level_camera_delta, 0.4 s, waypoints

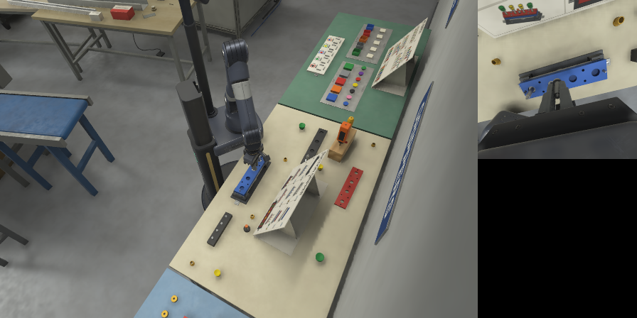R -30 1220 846, 1 100 1, -49 1 -87, 11. Base. Camera 1356, -7 81 59, 100 9 0

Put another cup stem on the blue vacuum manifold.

R462531479500500501489 B500500500
